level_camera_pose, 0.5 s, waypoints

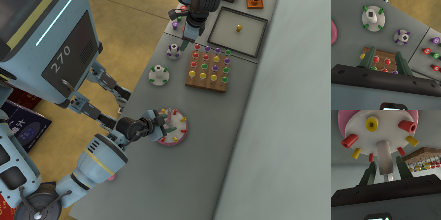R 16 724 184, 67 68 28, -38 1 92, 50. L 71 608 501, -23 97 4, 20 1 98, 50. Base. Camera 1609, -1 95 32, 100 1 0
R504681296567568528462501592050 L518652375477597504520501598050 B500500500

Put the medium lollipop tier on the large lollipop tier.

R488671300565569533453501588050 L515650369472596504515500599050
